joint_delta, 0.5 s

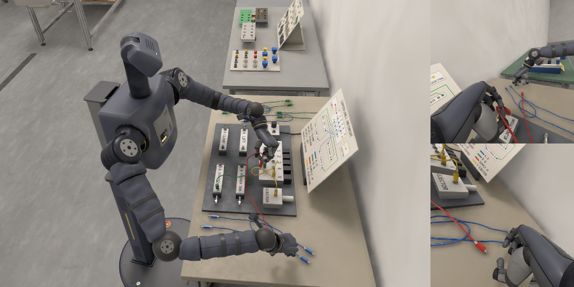R joints 45 34 -51 72 72 -54 -21, 618 -181 41, -7 8 -99, 74 67 0, 13, tips 17 27 106, 17 66 108, 7 44 74, -10 41 66, -21 39 59. L joints 23 43 -26 118 70 -56 14, 483 101 202, -5 -53 -85, -83 50 -26, 0, tips 18 -37 105, 19 -56 107, 6 -45 63, -10 -43 56, -22 -41 51. Torso joints 749. Base. Camera 649 -961 1250, -24 71 -66, 96 29 -4

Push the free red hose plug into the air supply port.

R458503499565415530683499t500501500i500500500m500500500r500500500l500500499 Lt501495497i501506497m500500500r500500500l501500500 B500500500
